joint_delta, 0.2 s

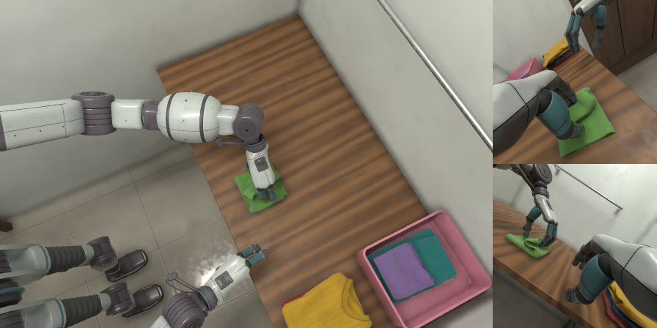R joints -2 27 -13 122 -4 -32 27, 563 -195 75, 52 10 -85, 84 15 53, 60, tips 21 17 153, 30 98 155, 6 98 155. L joints 52 20 -43 76 71 -75 -61, 697 6 43, 0 -3 -100, 0 100 -3, 56, tips 21 -20 153, 30 -96 155, 6 -96 154. Torso joints 535. Base. Camera 527 -260 1148, 14 30 -94, 90 -43 0

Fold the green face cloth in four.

R500500500500500500500501t500500500i500500500m500500500 L499507502502502497496499t500500500i500500500m500500499 B500500500
